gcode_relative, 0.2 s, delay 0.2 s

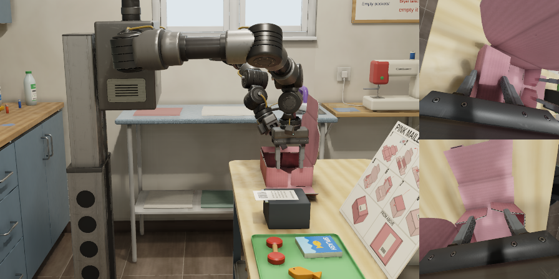R 554 -157 921, 1 -1 -100, -100 0 -1, 63. L 571 67 921, 44 -37 -82, -5 -92 40, 53. Base. Camera 229 -1747 1385, 4 97 -23, 100 -4 -1

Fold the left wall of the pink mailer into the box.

T1 G91 G1 X0.0 Y0.0 Z0.0 A0.0 B0.0 C0.0 S66.3
T2 G91 G1 X0.0 Y-2.5 Z-9.6 A7.6 B-0.5 C0.0 S49.4
